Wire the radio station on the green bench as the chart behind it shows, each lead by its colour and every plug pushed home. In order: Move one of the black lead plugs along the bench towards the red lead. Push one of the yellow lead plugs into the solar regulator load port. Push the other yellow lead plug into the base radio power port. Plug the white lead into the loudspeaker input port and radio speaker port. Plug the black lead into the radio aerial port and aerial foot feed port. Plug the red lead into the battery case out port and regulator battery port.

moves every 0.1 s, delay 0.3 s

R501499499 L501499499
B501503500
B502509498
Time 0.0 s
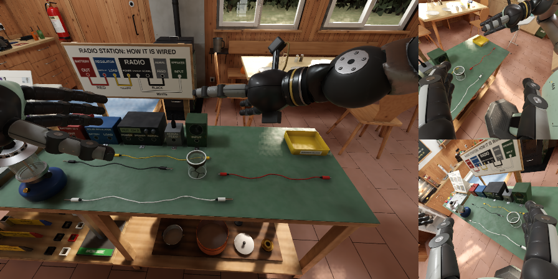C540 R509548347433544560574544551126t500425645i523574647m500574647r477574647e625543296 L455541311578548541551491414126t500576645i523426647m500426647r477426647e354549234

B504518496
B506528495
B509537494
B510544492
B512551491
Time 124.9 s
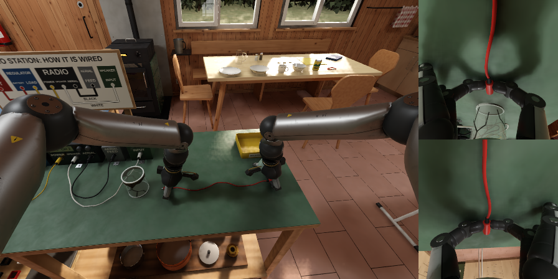C540 R562654369522596514471493596008t500484628i523596635m500510630r477590639e594544320 L458653361475596509491507401008t500516628i523403634m500490630r477413640e428544315

Lr500502501
R500500498t500507497m500490495 L499501497i500506504m500510495
R500493498t500511494m500483490r500502499 L499494497t500489494i500505503m500518489r500498499
R500484498t500515491m500477484r500502499 L499484498t500485490m500523483r500499499
R500473498i500493504m500478485r500501499 L499473498i500502502m500523483
R499464498t500512493i500493504m500482490r500499501 L499464499t500486492i500499499m500520487r500501500
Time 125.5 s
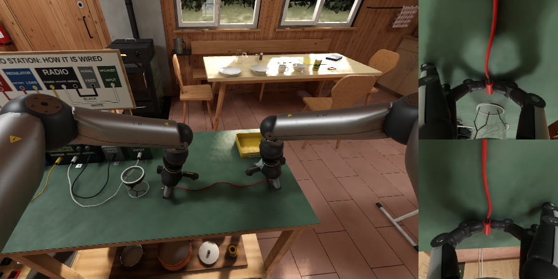C540 R562654369522596514471492596008t500484628i523595636m500510630r477588641e594544319 L458653361475596510491508401008t500516628i523405636m500490630r477419644e427544315

R497461500500498499500t500509496i500493504m500488494r500498501e498478496 L499461501500502500500t500489495i500499499m500515492r500504502
R495464503500495499500t500508496i500493504m500489495 L498464503500506501500t500492496m500511495r500505502
R491468506500490499500r500501499 L498469506500511501500i500504502e501478494
R488471507501485499500i500497501r500499501 L498472508501516501500
R487473508502483499500m500488493r500497501 L499474509501517501500
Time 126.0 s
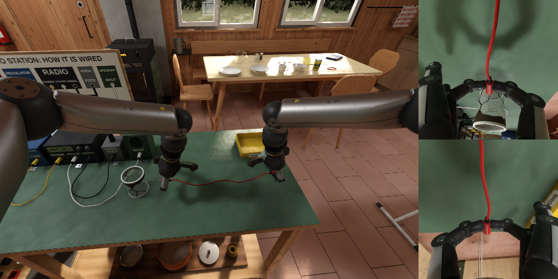C540 R562639369523596514470493595007t500485628i523584642m500510630r477587641e596536317 L458638361475596509490507401007t500515628i523412641m500490630r477419644e425535313

R486472509501482499500 L499474510501518501500i500504502m500512493r500499500
R486473509501482499500i500498500r500500499 L498475510501518501500
R486473509502482499500t500510494m500486491r500497501 L498474510501518501500t500491495m500513492
R486473509502482499500t500508495m500488493r500495503 L498474510501518501500t500490494i500503501m500516490
R485473509501482499500r500493503e494486496 L498474510502519500500t500491495m500513492r500501500e494484491
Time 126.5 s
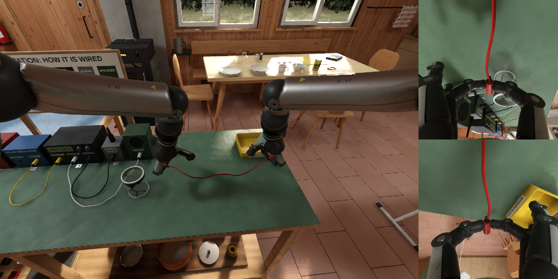C540 R556624374519596521446492583008t500485629i523579645m500510631r477584643e595527315 L458622366477596517462508408007t500515629i523416643m500490631r477423646e423524309

R485473509501482499500e494486496 L498475510502518500500t500490494i500503501m500516491
R486473509502482499500e496488496 L498474510501518501500t500488493i500502501m500518489
R487473509502483500500t500510494m500486492e496490497 L498475510501518501500m500518488
R487473510502482500500t500509495m500487493e495490497 L498474511501518501500t500491495i500503501m500513493r500501500
R486473510501482499500 L498475510501518501500t500490494i500501500m500515491r500499500
